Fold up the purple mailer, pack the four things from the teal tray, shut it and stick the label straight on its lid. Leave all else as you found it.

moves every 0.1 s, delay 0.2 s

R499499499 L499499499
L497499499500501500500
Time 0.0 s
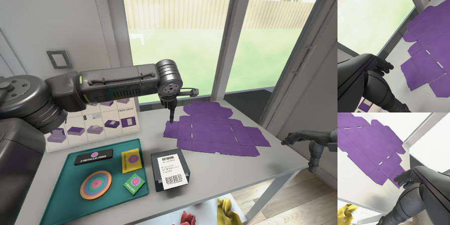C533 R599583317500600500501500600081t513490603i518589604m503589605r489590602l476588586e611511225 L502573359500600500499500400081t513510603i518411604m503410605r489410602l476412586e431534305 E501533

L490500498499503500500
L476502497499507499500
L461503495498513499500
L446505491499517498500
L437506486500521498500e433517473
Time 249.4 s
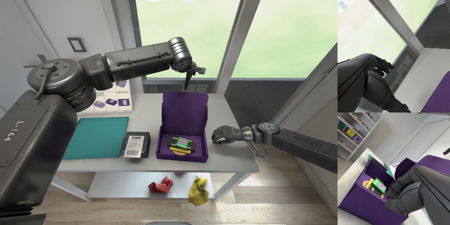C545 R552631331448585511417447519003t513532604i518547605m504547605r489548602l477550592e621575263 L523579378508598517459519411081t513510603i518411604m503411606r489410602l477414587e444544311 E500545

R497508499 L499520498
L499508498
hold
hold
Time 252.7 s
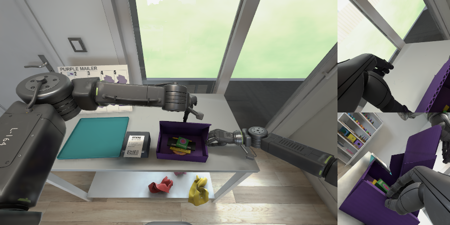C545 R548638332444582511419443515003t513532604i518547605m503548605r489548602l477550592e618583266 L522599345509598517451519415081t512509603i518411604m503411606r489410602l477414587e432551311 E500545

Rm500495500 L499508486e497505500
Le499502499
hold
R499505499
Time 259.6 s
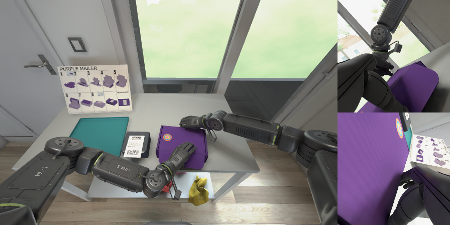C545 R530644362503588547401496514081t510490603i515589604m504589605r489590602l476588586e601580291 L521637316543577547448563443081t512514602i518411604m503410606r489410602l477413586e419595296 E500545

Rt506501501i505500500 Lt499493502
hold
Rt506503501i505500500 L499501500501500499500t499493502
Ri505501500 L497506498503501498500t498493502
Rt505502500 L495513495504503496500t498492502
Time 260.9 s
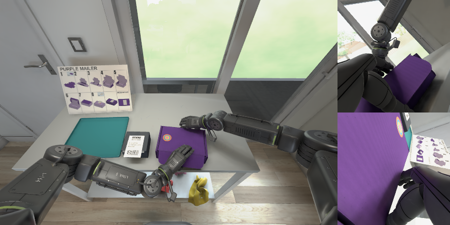C545 R530644362503588547401496514081t516494603i519587604m504589605r489590602l476588586e601580291 L520643317550571551451571449081t515509603i518411604m503410606r489410602l477413586e418599292 E500545

Rt501500500i502499501 L501483510498500502500t494496500
Rt500499500i502498501 L502482510497500503500t494496500
L503481511494500506500t496500501i500502501r500502500e503476516
Rt500500499 L504481513492500509500t498496502i500506502m500503500r500506500l500503502
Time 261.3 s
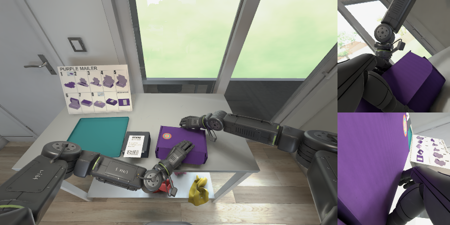C545 R530644362503588547401496514081t515494603i518587604m504589605r489590602l476588586e601580291 L520638320549571550451570449081t515508603i518410604m503410606r489410602l477413586e417596294 E500545

Rt500501500i501498500 L505483515489501512500t499487503i500509503m500505501
Ri501498500 L506486515487501513500t499484503i500508503
Ri501497501 L506489516487501513500t499487502i500509502m500506500
Ri501496502 L506493517487500513500t497490503i500510503r500505500l500503502
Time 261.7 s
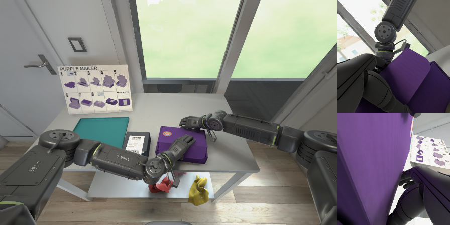C545 R530644362503588547401496514081t514493603i518586605m504589605r489590602l476588586e601580291 L521633324542579544445561443081t515511603i518411604m503412606r489415602l477416588e419587300 E500545

Ri501495502 L505497517489500512500t496493502i501509503m501504500
Ri502496501 L504499515491500509500t495496501i501505501m501500500
Ri502498500 L502499510495500506500t495498501i501503501r500501500
Lt495499500i501502500e507487505
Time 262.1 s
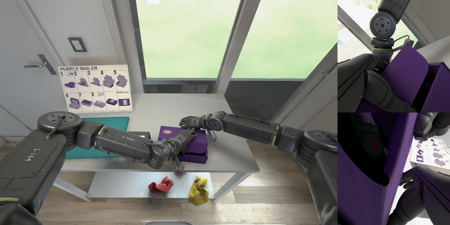C545 R529644362503588547401496514081t513493603i517584606m504589605r489590602l476588586e601580291 L523630329531590531438544435079t516507604i517414605m503417606r489420602l477419589e424576306 E500545

Ri502501500
Ri502501500 Lt496498501i501500500m500499500
hold
Lt496498501i500499500
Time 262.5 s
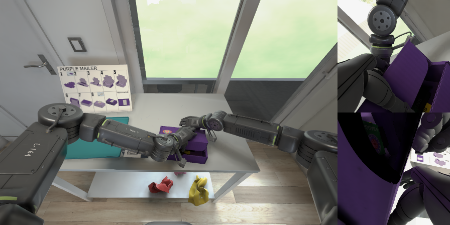C545 R529644362503588547401496514079t513494603i517582606m504589605r489590602l476588586e601580291 L523630331527592527436538433081t516509604i518416606m504416606r489420602l477419589e426571308 E500545

hold
Lt497498501
hold
Rt502499500
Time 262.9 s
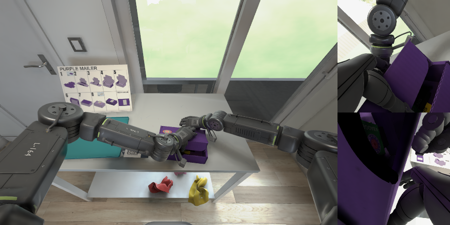C545 R530644362503588547401496514080t513494603i517583606m504589605r489590602l476588586e601580291 L523630331526593527436538433081t515510604i518415606m504416606r489420602l477419589e426571308 E500545

hold
L500500500
L501502500496501504500
L503505499491501509500
L504508498487499512500
L506509497486497514500
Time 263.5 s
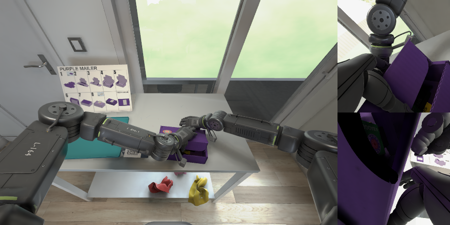C545 R530644362503588547401496514080t514493603i517583606m504589605r489590602l476588586e601580291 L523630332525593526435536433081t515511603i518414605m504416606r489420602l477419589e427570308 E500545

L506511496485494514500m500501500
Rt501500500 L507512495485491514500
L507513495485490512500t497495502e533488504
L506513494487490510500e529492503
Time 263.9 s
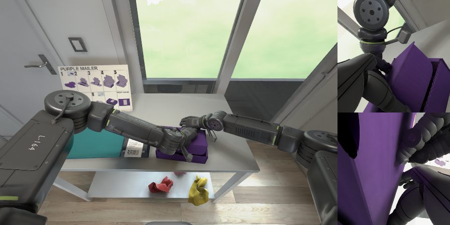C545 R530644362503588547401496514080t513493603i517582606m504589605r489590602l476588586e601580292 L525632331511599513434517427081t516514602i516410604m503412605r489420602l477419589e435562312 E500545

Re499498502 L504508495491493507500
L502504495t499498500i500497499m501497500r500495500l500496498
Lt499501500i500496499m500496501r500492500l499493496
hold
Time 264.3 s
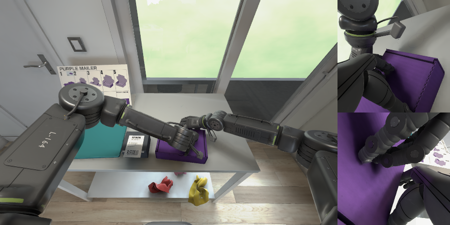C545 R529644362503588547401496514081t513493603i518583606m504589605r489590602l476588586e601579291 L526636328499600499443499418081t513510604i518415606m503414605r489420602l477419589e444558312 E500545

L499502498m501496501r500494500l500496498
Ri501499500 Lm501496500
hold
Ri500499500 Lm501495500
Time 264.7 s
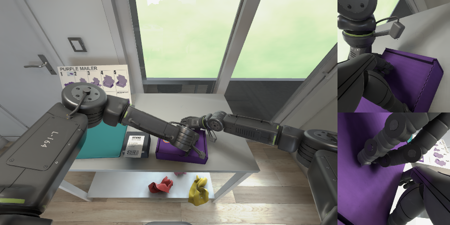C545 R530644362503588547401496514080t514493603i518583606m504589605r489590602l476588586e601579291 L526636328498600498444497417081t512510603i518411604m503412605r489412602l476412586e446558312 E500545

Ri500501500
Lm502495500
hold
Ri501499500 Lm502495500
Lm502495500
R500499500 L500501499m502494500
R505494507500501500500i501498501 L497489499502500498500
R510487515500502500500 L493475500505500496500m501495499
R516476517500503500500t499498501i501503500 L482460502510498493500m499501499
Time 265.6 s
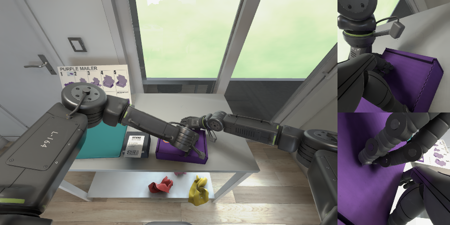C545 R530644362503588547401496514080t514493603i517581606m504589605r489590602l476588586e601579291 L526636328498600498444497417081t512511603i518411604m504410606r489410602l477412586e446558312 E500545

R518467511t499497500i500507498 L471453503513496492500m499504500
R520459502499502500500t499497500i500508498 L461451505515493491500m499504500e452482491
R521455493498502501500 L458453506515492491500e451483488
R520461483493503503500 L469466505511494493500e464487490
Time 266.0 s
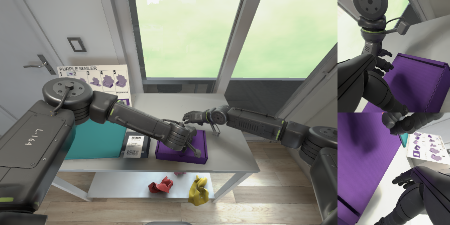C545 R534638366504589546401496517081t514491604i518584606m504589605r489590602l476588586e602576291 L521625328505600508446509416081t512511603i518411604m504408605r489410602l477412586e436554311 E500545

R519470474488504506500 L483482502e482493494
R516481469484505508500 Le495498498
R515490468483506509500 L499500500500499500500
R513494468482506509500
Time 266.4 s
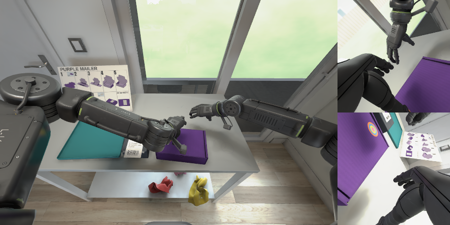C545 R542625362503591540402494520081t513489603i518588605m504589605r489590602l476588586e610569286 L511613331512597523454526415081t512511603i518411604m504410605r489410602l477412586e423550308 E500545

R512495467482506509500
R511495467482506509500
R510495468483506509500 L499499498
R507497477488504507500
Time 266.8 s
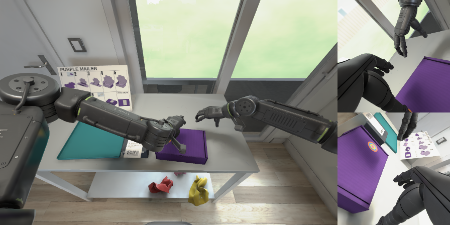C545 R547622351495598521405489529081t513489603i518588605m504589605r489590602l476588586e615568278 L510613331512597523454526415081t512511603i518411604m504410605r489410602l477412586e423550308 E500545

R503499487493502504500
hold
hold
hold
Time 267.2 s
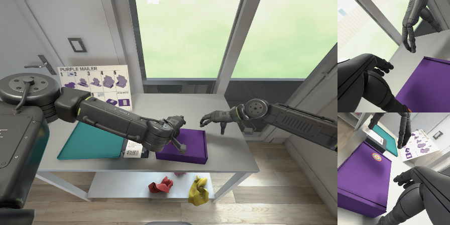C545 R550621342487599506408486536081t513489603i518588605m504589605r489590602l476588586e619567273 L510612331512597523454526415081t512511603i518411604m504410605r489410602l477412586e423550308 E500545

hold
hold
hold
L499499498
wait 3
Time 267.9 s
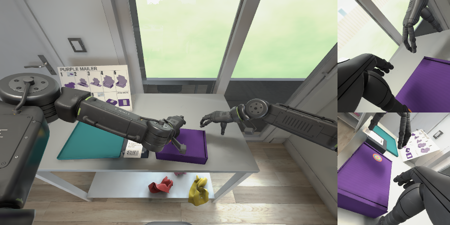C545 R550621342487599505408486536081t513489603i518588605m504589605r489590602l476588586e619567273 L510612331512597523454526415081t512511603i518411604m504410605r489410602l477412586e423550308 E500545

B497499500
B489494500
B476486500
B463479500
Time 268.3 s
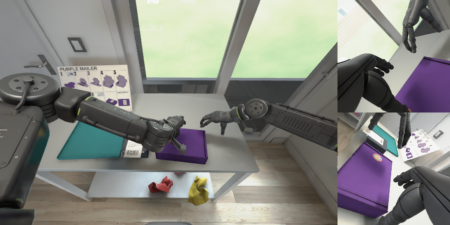C545 R550621341487599505408486536081t513489603i518588605m504589605r489590602l476588586e619567273 L510613331512597522454525415081t512511603i518411604m504410605r489410602l477412586e423550308 E500545

B454474500
B450472500
B450472500
B455475500
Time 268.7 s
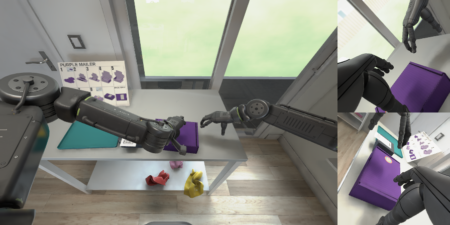C545 R550620341487599505408486536081t513489603i518588605m504589605r489590602l476588586e618567275 L510612330512597523454526415081t512511603i518411604m504410605r489410602l477412586e421549310 E500545

B463479500
B474485500
B488493500
R498500501
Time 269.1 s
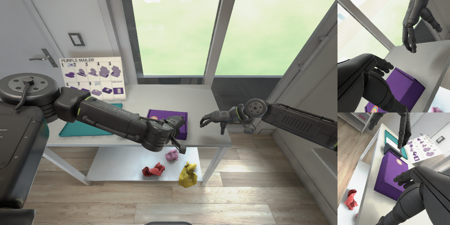C545 R549621342487599505408486536081t513489603i518588605m504589605r489590602l476588586e617567276 L510612332512597523454526415081t512511603i518411604m504410605r489410602l477412586e421550311 E500545

hold
hold
hold
hold
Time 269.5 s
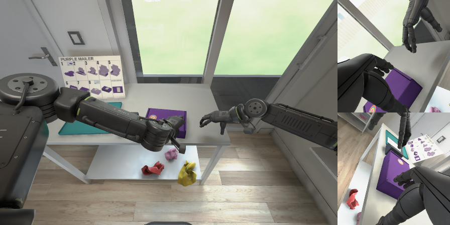C545 R550621342487599505408486536081t513489603i518588605m504589605r489590602l476588586e619567273 L510613331512597522454525415081t512511603i518411604m504410605r489410602l477412586e423550307 E500545

hold
hold
hold
hold
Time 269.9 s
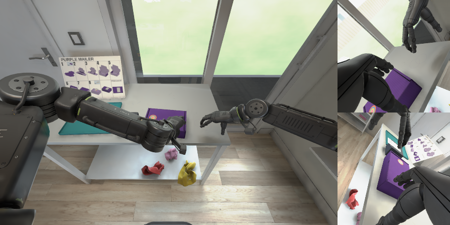C545 R550621342487599505408486536081t513489603i518588605m504589605r489590602l476588586e619567273 L510612331512597523454526415081t512511603i518411604m504410605r489410602l477412586e423550308 E500545

hold
hold
L479501501503496499500t500496501i500503501m500504500r500504500l500503502
L459502504506493498500t500491501i500509501m500510500r500510500l500507504
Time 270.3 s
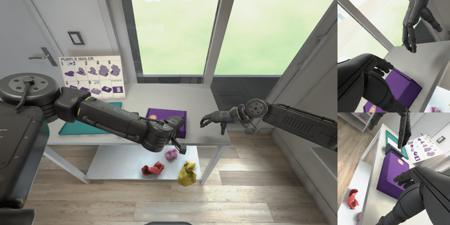C545 R550621342487599505408486536081t513489603i518588605m504589605r489590602l476588586e619567273 L510612331512597523454526415081t512511603i518411604m504410605r489410602l477412586e423550308 E500545

L444503505508490498500t500490501i500510501m500513500r500511500l500509504e455508481
L440503505508489498500t500489500i500512500m500513500r500511500l500510504e455508477
L441504504508489498500t500488500i500511500m500512500r500511500l500509503e457509474
L442504504508489498500t500488500i500511500m500512500r500511500l500509501e456511470
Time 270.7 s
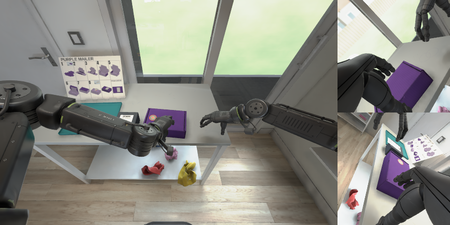C545 R550621342487599505408486536081t513489603i518588605m504589605r489590602l476588586e619567273 L497613333512595530462532413068t512501604i518421605m504421605r489420602l477420590e413552304 E500545

L443504505509489498500t500496500i500503500m500504500r500507500e458510468
L442504505509489498500t501490500i500504500m500502500r500506500l500506500e459509465
Re499502501 L442504505508489498500t500498500m500502500r500502500l500502500e462511461
L442504505508489498500t500496500i500505500m500504500r500503500l500503500e462518455
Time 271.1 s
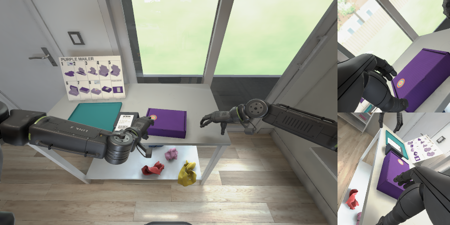C545 R550621342487599505408486536081t513489603i518588605m504589605r489590602l476588586e619567273 L476614335510591541475542413047t512491604i518431605m504432605r489432602l477431591e397555294 E500545

L442504505508489498500t500496500m500502500r500502500e466518453
L442504505509489498500t501483497i500509499m500504499e471512455
L442504505509489498500t500497500i500502500m500501500e477507458
L446504505508490498500t500503500e481502463
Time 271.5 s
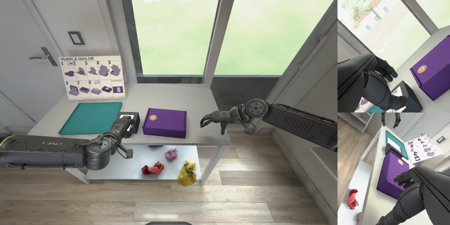C545 R550621342487599505408486536081t513489603i518588605m504589605r489590602l476588586e619568273 L456616338506586551488551415037t513485604i518435605m504435605r489435602l477434591e384560278 E500545

L462503503505493499500i500497500e490502476
L481501501503496500500
hold
hold
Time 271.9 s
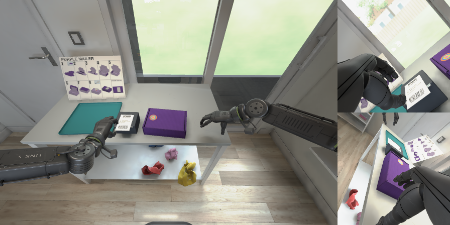C545 R550620342487599505408486536081t513489603i518588605m504589605r489590602l476588586e619568273 L439617340502581558498558419035t513484604i518437605m504436605r489436602l477434591e377562265 E500545

hold
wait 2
L501499499
hold
hold
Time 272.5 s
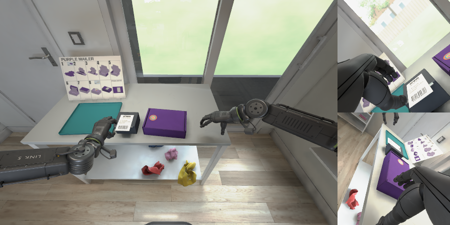C545 R550621342487599505408486536081t513489603i518588605m504589605r489590602l476588586e619568273 L438617340501581559498559419036t513485604i518437605m504436605r489436602l477434591e376562264 E500545

L501499499
hold
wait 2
L500514500508500500500e503514505
L500528500516500500500e507530508
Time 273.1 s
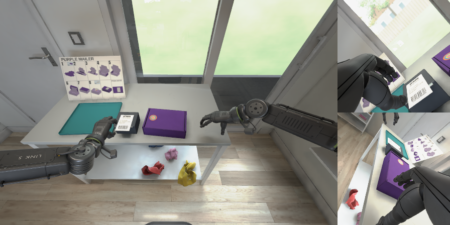C545 R550621342487599505408486536081t513489603i518588605m504589605r489590602l476588586e619568273 L439617340501581559498559419036t513485604i518437605m504436605r489436602l477434591e377562264 E500545

L500539499522500499500e512543510
L501540500523500499500e515547510
L502538505520500499500e518546509
L502533512516500499500e519543507
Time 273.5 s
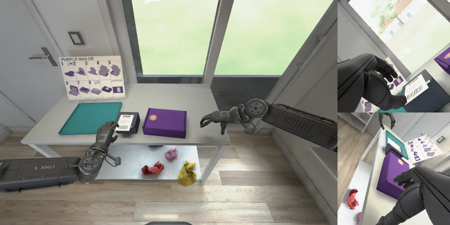C545 R550621342487599505408486536081t513489603i518588605m504589605r489590602l476588586e619568273 L438626341501569573499573431036t513485604i518436605m504436605r489436602l477434591e379570267 E500545

L501523519511500500500e516532505
L500513521506500500500e512522504
L500505522e508514503
L500501520
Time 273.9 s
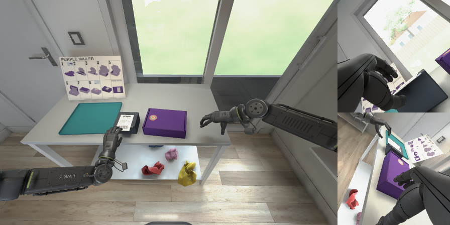C545 R550621342487599505408486536081t513489603i518588605m504589605r489590602l476588586e619568273 L439637346502554584499584446036t513485604i518436605m504436605r489436602l477434591e385585269 E500545

L500499514
hold
hold
hold
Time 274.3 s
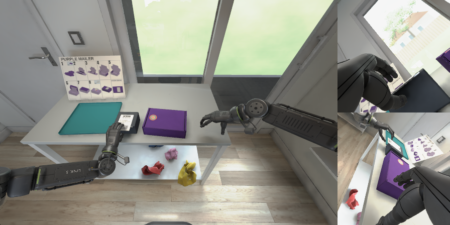C545 R550620342487599505408486536081t513489603i518588605m504589605r489590602l476588586e619568273 L439637353502553585499585447036t513485604i518436605m504436605r489436602l477434591e387589270 E500545

R489499516500503500500t500503501i500497501m500497500r500497500l500498501 L500499499t500498500i500502500m500502500r500503500l500504500
R479498533500506500500t500505501i500495501m500495500r500494500l501496502e479501532 Lt500495500i500504500m500505500r500506500l500506500
R471497546500508500500l500497502 Li500504500l500506500
R470497549501509500500t499505501i500498500m500495500r500494500l500499501 Lt500496500i500504500m500504500r500506500l500506500
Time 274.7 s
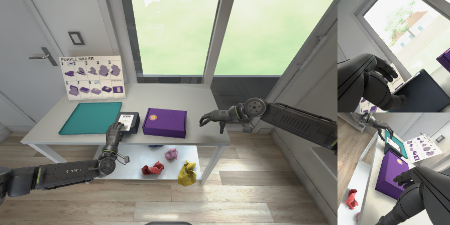C545 R548620345487599505409486538081t513491604i518586605m504588605r489588602l476587586e618568274 L439637353502553585499585447034t513484604i518437605m504437605r489437602l477436591e387589271 E500545

R469497549501510500500t499506500i500501499m500495500r500494500l500499501 Lt500497500i500504500m500504500r500506500l500505500
R470496549501510499500i500503498m500495500r500494500l500497502 Lt500497500i500504500m500504500r500506500l500505500
R470496548501510499500t500504500i500503498m500495500r500494500 Lt500497500i500504500m500504500r500506500l500505500
R471496546501509499500t500504500i500503498m500495500r500494500l500496502e458498532 Lt500497500i500504500m500504500r500506500l500505500
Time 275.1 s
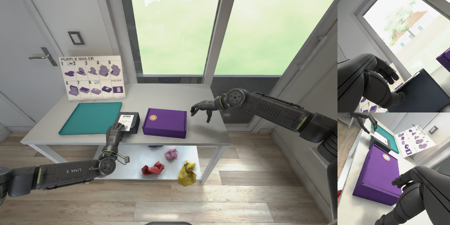C545 R538620362487599506413486548070t512498605i518579607m504582605r489580602l476584588e608569288 L439637353502553585499585447024t513479604i518443605m504443605r489445602l477443591e387589271 E500545

R480497532502506500500t500505500i500508498m500495500r500494500l500495502 Lt500496500i500504500m499504500r500506500l500504500
Rm500495500r500494500l500495502 Li500504500m499504500r500506500l500504500
R498498504t500504500m500495500r500495500 Lt500496500i500504500m500505500r500506500l500504500
Rt500504500m500495500r500495500l500494501 L501498498t500496500i500504500m500505500r500505500l500504500
